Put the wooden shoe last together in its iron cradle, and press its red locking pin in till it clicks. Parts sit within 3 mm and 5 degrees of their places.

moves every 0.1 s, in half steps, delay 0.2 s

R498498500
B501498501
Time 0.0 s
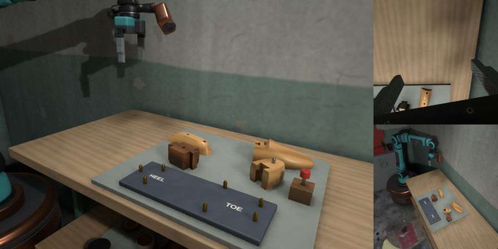C519 R456522469500600500534500594110

B503492505
B505485511
B508477516
B511469520
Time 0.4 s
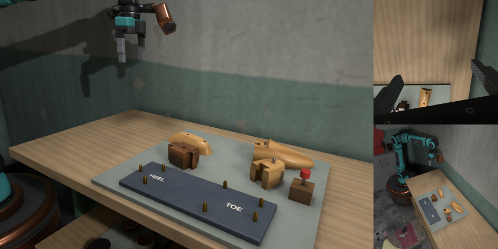C519 R456523468500600500534500594110

B513462525
B516456530
R496496499 B518451534
B520446537
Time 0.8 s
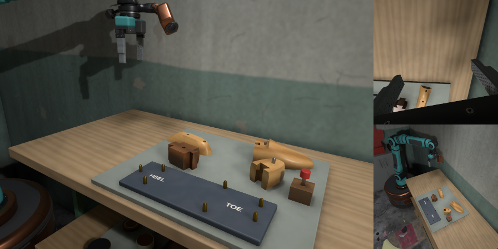C519 R457522464500600500526500597110

B522442539
B524438542
B525435544
B525434545
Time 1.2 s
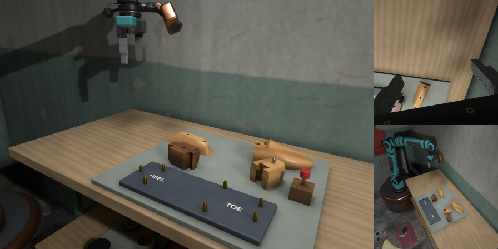C519 R458522459500600500516500599110

B525433546
B525433546
B525434545
B524437543
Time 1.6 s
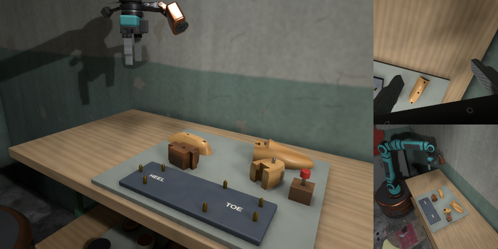C519 R461522452500600500501500600110

B523439541
B521443539
B520447536
B518453532
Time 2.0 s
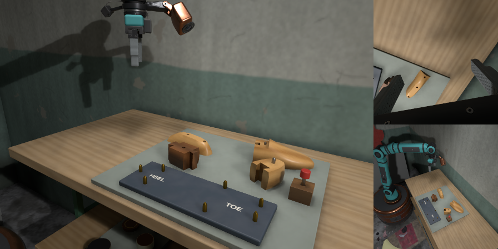C519 R465522446500600500488500599110

B515459528
B512465524
B510472519
B507479514
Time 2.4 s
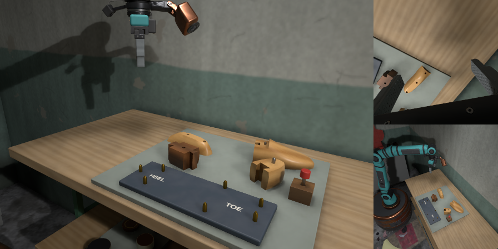C519 R468522442500600500480500598110

B504487509
hold
hold
hold
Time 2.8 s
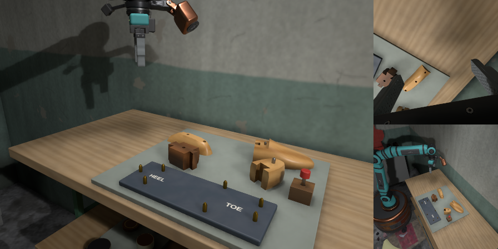C519 R467522442500600500477500597110

hold
hold
hold
R512504488501498496464
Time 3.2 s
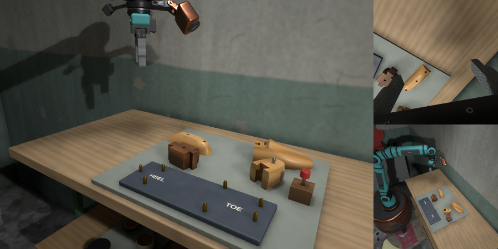C519 R468522441500600500477500597110

R524510477504498488500
R543518456505496477500
R559526440509494467500
R574530424510492459500
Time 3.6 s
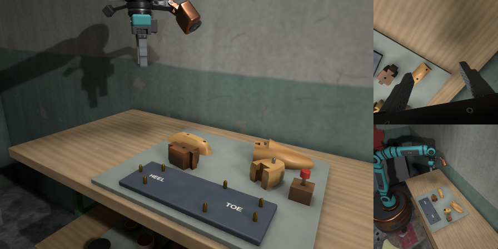C519 R471523438505600501476500597074

R583534417513492455500
R586534414513492453500
R586534414513490451500
R586534414513490451500
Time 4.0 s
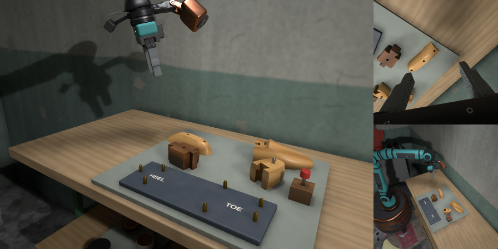C519 R482528428525597508472500596074

R586534412515490454500
R586536410514492462500
R587538404510492471500
R588542400505490482500
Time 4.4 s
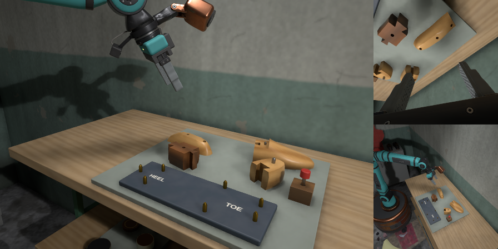C519 R497534412550585519466499594074

R588546396501490494500
R589546392498490502500
R589548392497490506500
R589548390497490506500
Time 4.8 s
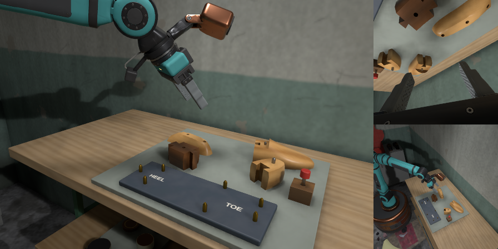C519 R511541396554581523460500592074

R587548391497490506500
R586548393497490506500
R579544401497490508500
R567536419497492506500
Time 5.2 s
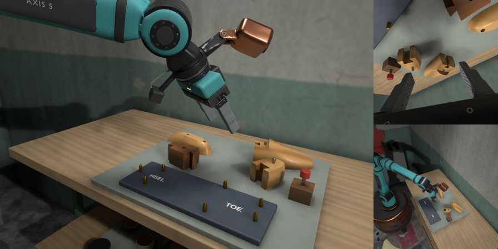C519 R525548378550583525455500589074

R547528442497494504500
R527516466
hold
hold
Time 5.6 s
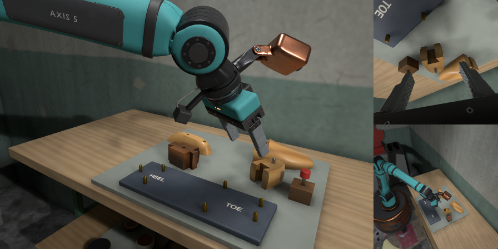C519 R534553368546585526451500587074

R502504498
hold
hold
hold
R502502498
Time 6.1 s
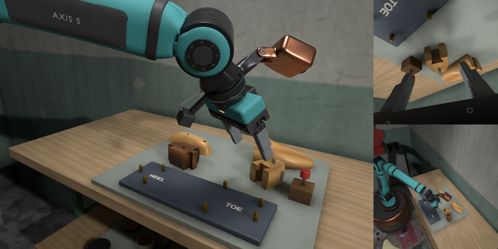C519 R535553367546585526451500587074

hold
R503504496
hold
hold
R502502498
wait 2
R508512503
R515526508
R526550514
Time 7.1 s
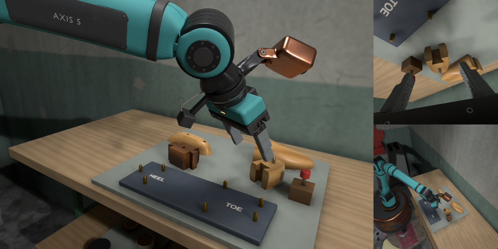C519 R535553367546585526451500587074

R534566519
R538574520
R538574520
R534566517
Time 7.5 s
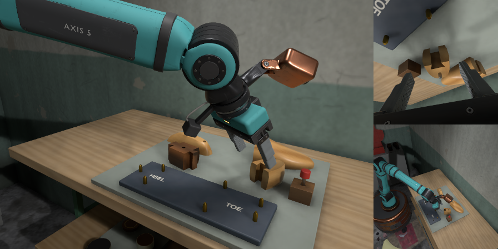C519 R539561369546585526451500587074

R527554512
R519538509
R512524504
R508512503
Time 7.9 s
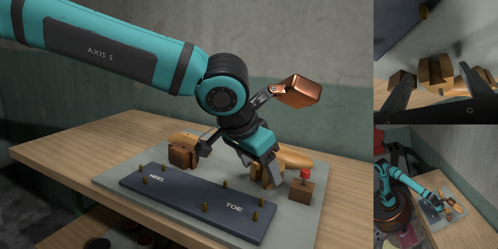C519 R544572372546585526451500587074

hold
hold
R500502498
hold
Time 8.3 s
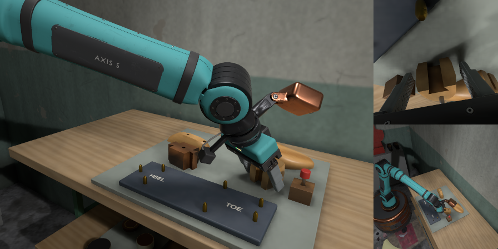C519 R545574373546585526451500587074

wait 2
R502502498500500500460
R502502498500500500460
R500502498500500500460
R500500498500500500460
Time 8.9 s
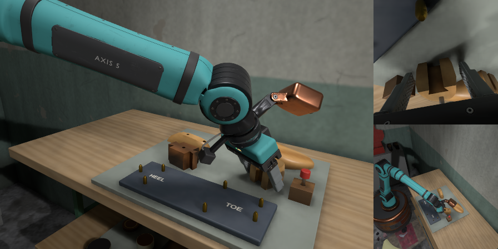C519 R545574373546585526451500587055

R500502498500500500490
R500502498500500500490
R500502498500500500490
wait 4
R500492498
R500480500500498502500
R496456499500494500500
R490438501500486500500
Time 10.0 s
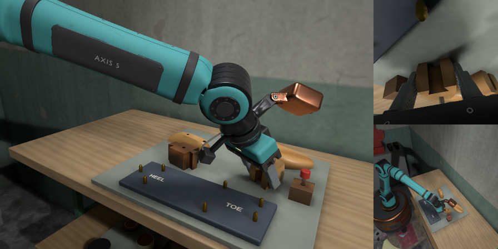C519 R545573373546585526451500587055

R472430500500468500500
R451434501502446500500
R433444502502426500500
R421454500502414500500
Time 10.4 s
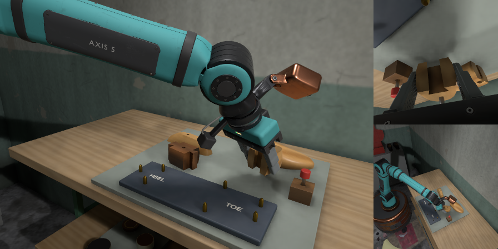C519 R542564373543585530442500581055

R413466501502406500500
R409476499502404502500
R408484496502402502500
R408490496502402502500
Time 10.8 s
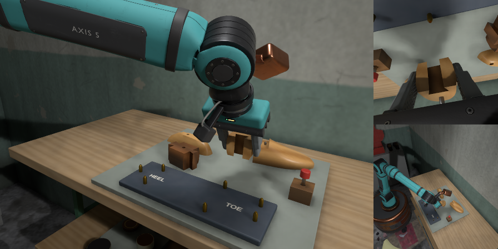C519 R527556373521585548408501539055

R408496494501402504500
R406498492501402504500
R406506490501402504500
R409512489501402504500
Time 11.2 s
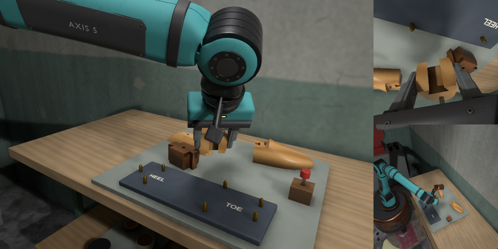C519 R514554373496585552400501491055

R411520485501404504500
R413528485499406504500
R425536487499420504500
R441540489499436504500
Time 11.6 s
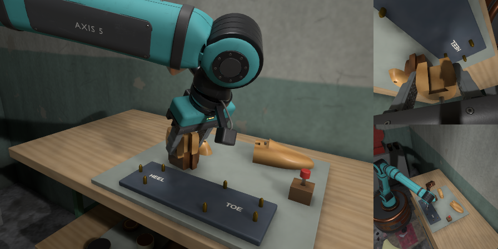C519 R497557371466585541424501435055

R465538491499460504500
R483530493500478502500
R494520497
hold
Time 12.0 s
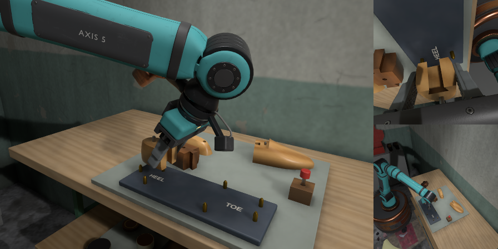C519 R489562370455585529445500417055

hold
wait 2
R503506496
R503512496
R503522496
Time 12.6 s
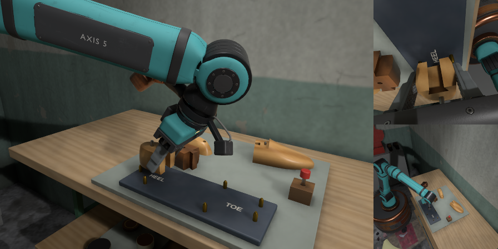C519 R489564370455585528447500415055

R500528498
R500530498
R500526500
R500522500
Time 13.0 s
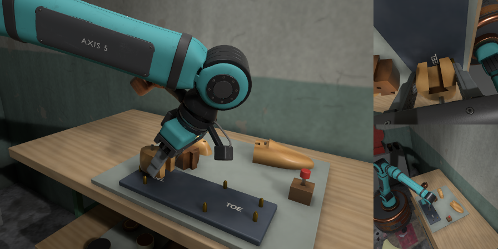C519 R489567369455585528447500415055

R500516500
R500510498
hold
hold
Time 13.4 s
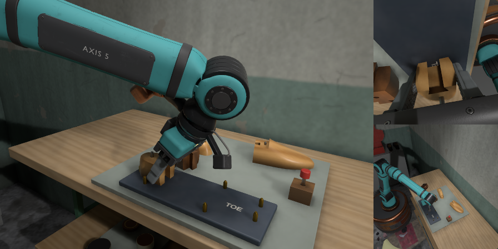C519 R489570370455585528447500415055

R500502498500500500517
hold
hold
R502502498
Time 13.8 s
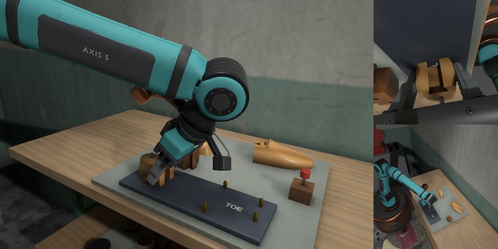C519 R488571370455585528447500415072

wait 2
R502488498500500502522
R505474497500502502500
R511452496500510500500
R517438496502522500500
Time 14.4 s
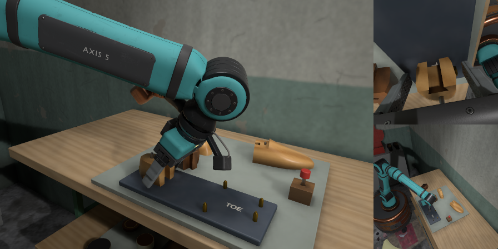C519 R489570370455584528447500415092

R526436502502544500500
R531444507504566503500
R537454510504582503500
R541460508504592503500
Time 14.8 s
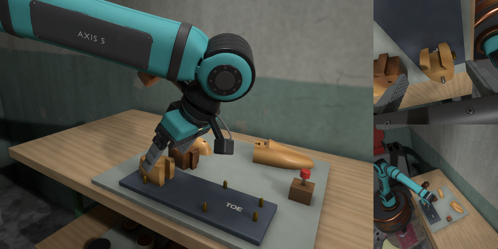C519 R492559370461584537430500428094

R545464513506594501500
R548468515506596501500
R555474522506598499500
R562480529504598499500
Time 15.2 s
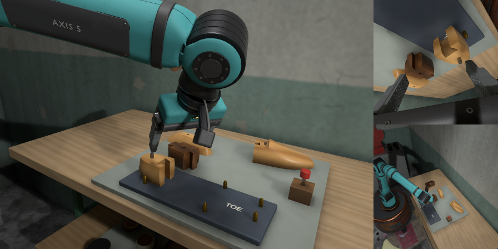C519 R498553372481583552406499466094

R568488534505598497500
R571490537505598497500
R571492537505598495500
R571492537505598495500
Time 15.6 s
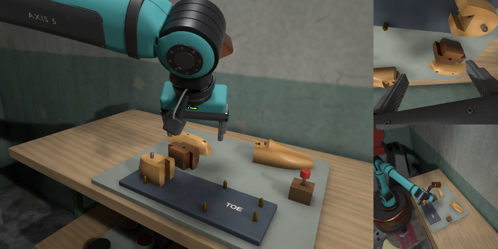C519 R509550378515582556404499528094

R571494537503596494500
R571496537503596494500
R571500541501590492500
R568504544501584492500
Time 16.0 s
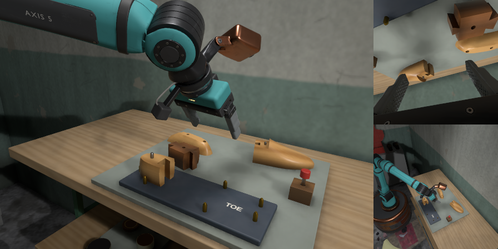C519 R521549384543581540433499574094

R566510546501576492500
R566512548501572494500
R563514550499570494500
R565514552499570494500
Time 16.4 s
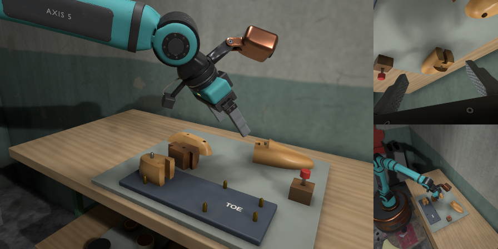C519 R531550391559579517473499596094

R563514552499570494500
R559514549499568494500
R551512540499558496500
R538510530499544496500
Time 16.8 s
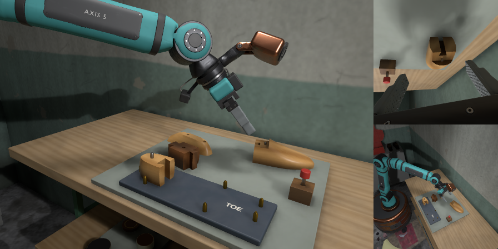C519 R540552399562578496507500600094

R524506516498526498500
hold
hold
hold
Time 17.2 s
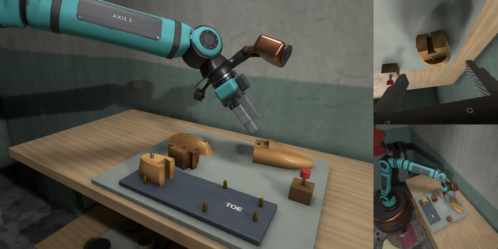C519 R546553404561577480531500595094

hold
R507512497
R517524492
R532544487
R543560482
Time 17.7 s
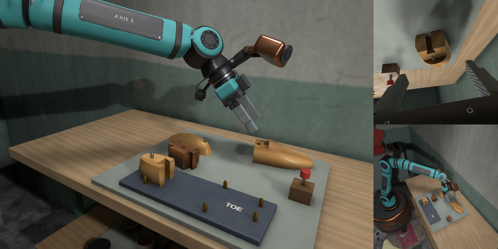C519 R547554404561577479532500595094

R549568481
R549570481
R543558484
R534548487
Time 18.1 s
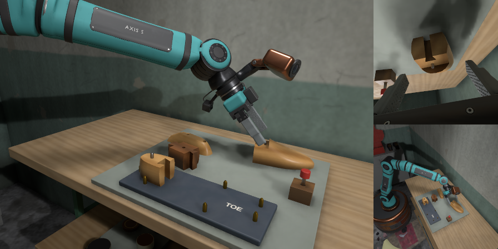C519 R552562402561577479531500595094

R524532491
R515522492
R509512495
hold
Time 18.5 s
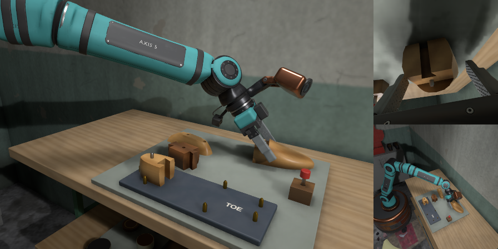C519 R559570400561577479532500595094

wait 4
R498498498
hold
hold
hold
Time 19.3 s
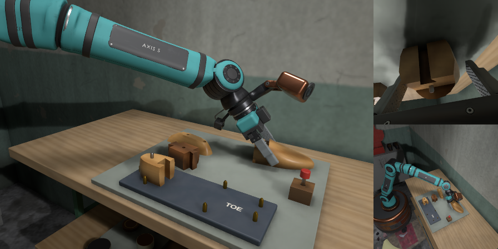C519 R560572399561577479531500595094

R498500498500500500460
R498500498500500500460
R500500498500500500460
R500500498502500500460
R500500498502500500490
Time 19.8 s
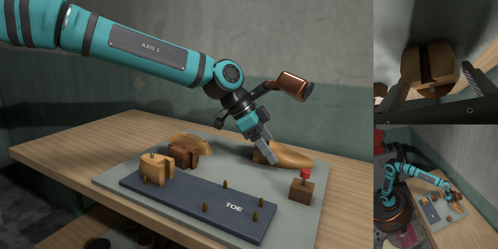C519 R559572399561577479531500595074

R500500498500500500490
R500500498500500500490
hold
hold
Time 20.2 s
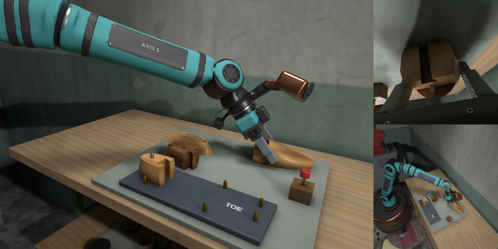C519 R559572399561577479532500595073

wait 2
R500490498
R500480498
R495458493
R488442486500502498500
R467438465500504498500
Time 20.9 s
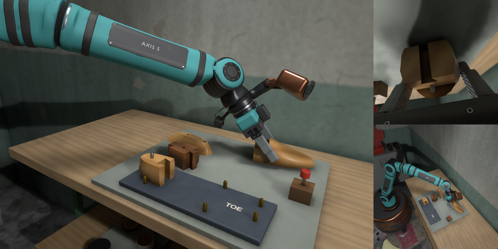C519 R559569399561577480531500595073

R446446443500508500500
R423462422500512500500
R408474410500514500500
R401486403500516500500
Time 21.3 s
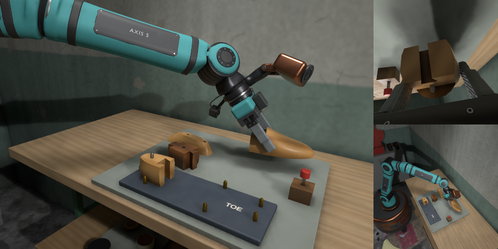C519 R552560391560577478535500594073

R398490398500516500500
R398492398498516502500
R398492398498516502500
R398494398498516502500
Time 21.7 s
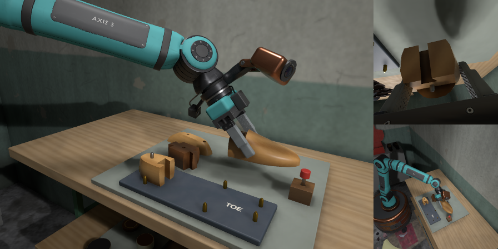C519 R536558375558577473543500590073

R403496403500516500500
R418506415500512500500
R437516434500510502500
R461522460
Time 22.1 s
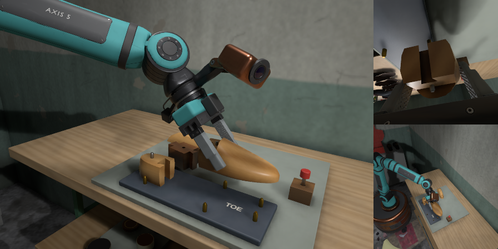C519 R521557361556577468550500587073

R481522479
hold
hold
hold
